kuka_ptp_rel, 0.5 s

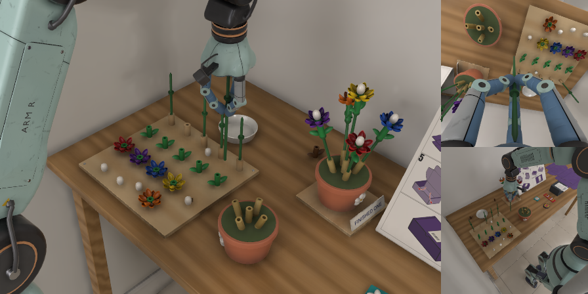R joints -6 13 98 0 60 -69, 461 48 1036, 1 1 -100, 26 96 1, 0, tips 0 -8 146, 7 4 146, -7 4 146. Torso joints 248. Base. Camera -164 -546 1658, 55 54 -64, 71 -71 2

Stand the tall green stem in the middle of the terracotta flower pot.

PTP_REL {A1 12.72, A2 -5.70, A3 8.49, A4 2.42, A5 -2.67, A6 -13.82}
GRIP(0.5)
